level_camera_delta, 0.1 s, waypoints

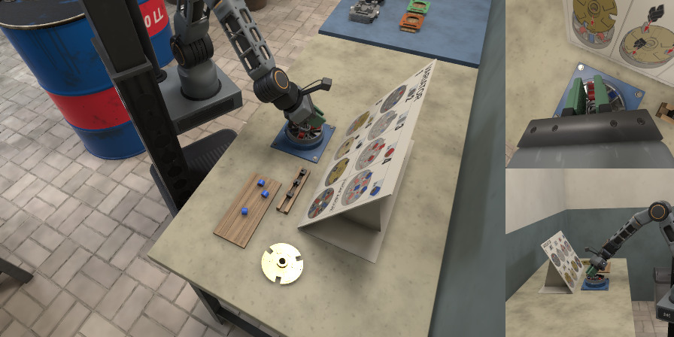R 153 632 657, 70 71 7, 9 0 -100, 17. Base. Camera 706, -4 79 61, 100 5 0

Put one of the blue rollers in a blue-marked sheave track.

R481474486500501500504 B500500500
